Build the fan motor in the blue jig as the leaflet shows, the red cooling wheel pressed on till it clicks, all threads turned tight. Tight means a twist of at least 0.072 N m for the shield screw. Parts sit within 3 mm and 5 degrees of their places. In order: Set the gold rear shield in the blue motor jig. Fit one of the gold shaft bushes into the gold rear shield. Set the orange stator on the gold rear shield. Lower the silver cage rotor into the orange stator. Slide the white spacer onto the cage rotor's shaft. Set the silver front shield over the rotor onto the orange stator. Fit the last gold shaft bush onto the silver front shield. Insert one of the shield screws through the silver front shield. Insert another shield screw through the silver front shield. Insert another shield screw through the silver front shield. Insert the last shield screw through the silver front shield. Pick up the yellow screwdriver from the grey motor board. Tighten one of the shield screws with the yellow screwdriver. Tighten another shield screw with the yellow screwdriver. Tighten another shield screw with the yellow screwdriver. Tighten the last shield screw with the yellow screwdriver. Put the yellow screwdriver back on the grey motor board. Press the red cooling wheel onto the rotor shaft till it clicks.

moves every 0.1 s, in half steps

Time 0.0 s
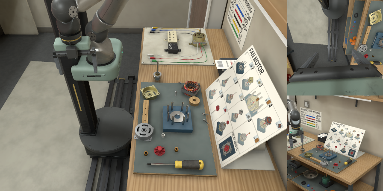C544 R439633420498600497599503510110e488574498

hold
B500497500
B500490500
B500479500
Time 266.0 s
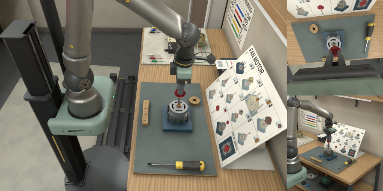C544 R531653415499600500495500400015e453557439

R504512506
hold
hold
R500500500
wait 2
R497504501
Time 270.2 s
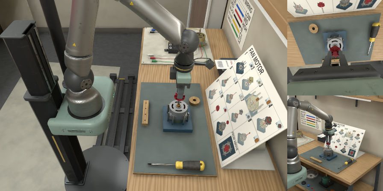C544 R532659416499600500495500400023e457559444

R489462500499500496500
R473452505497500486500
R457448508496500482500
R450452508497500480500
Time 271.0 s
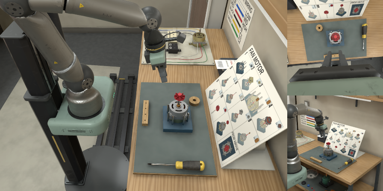C544 R515639419527596495495496400023e412561405

R435462511495500473500e390560433
R459486507496500482500e435544456
R483500505499500491500e474522478
Re493508491
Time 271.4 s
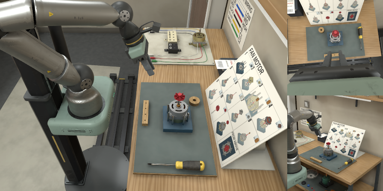C544 R505634420542590492494494400023e395571394

hold
hold
hold
hold
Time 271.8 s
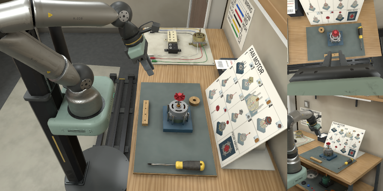C544 R505634420542590493494495400023e395571394

hold
hold
hold
hold
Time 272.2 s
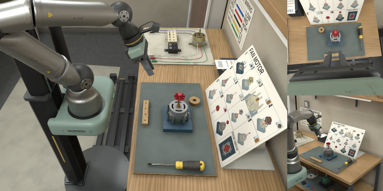C544 R505634420542591493494495400023e395571394

hold
hold
hold
hold
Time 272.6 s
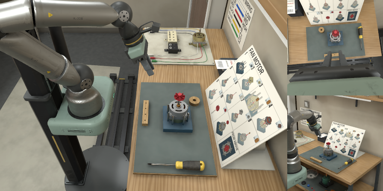C544 R505634420542591493494495400023e395571394

done
